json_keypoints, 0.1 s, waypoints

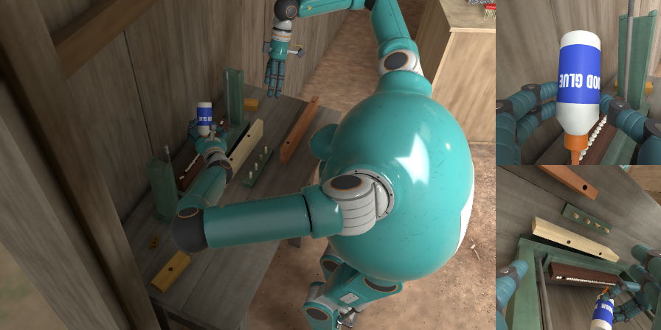R 407 -228 249, 1 40 -92, -51 79 34, 110, tips 0 -64 146, 12 63 147, -12 63 147. L 541 -36 191, 62 -77 -16, -78 -59 -19, 38, tips 0 28 145, 12 -27 146, -12 -27 147. Base. Camera -11 824 1162, 28 -60 -75, -91 -42 0
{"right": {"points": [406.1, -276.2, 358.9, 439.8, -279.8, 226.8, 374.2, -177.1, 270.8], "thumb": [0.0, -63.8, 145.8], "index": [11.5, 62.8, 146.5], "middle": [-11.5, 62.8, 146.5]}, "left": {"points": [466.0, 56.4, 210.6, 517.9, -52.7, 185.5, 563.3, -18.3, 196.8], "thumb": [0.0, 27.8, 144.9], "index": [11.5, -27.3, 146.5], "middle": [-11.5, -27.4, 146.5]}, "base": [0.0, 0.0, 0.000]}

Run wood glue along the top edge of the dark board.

{"right": {"points": [406.9, -276.2, 358.9, 439.6, -280.4, 226.5, 374.3, -177.3, 270.6], "thumb": [0.0, -64.0, 145.7], "index": [11.5, 62.8, 147.0], "middle": [-11.5, 62.8, 147.0]}, "left": {"points": [447.3, 87.3, 212.8, 507.3, -15.2, 184.8, 539.6, 8.0, 203.5], "thumb": [0.0, 7.3, 137.6], "index": [11.5, -9.6, 141.4], "middle": [-11.5, -9.6, 140.8]}, "base": [0.5, 0.1, -0.001]}
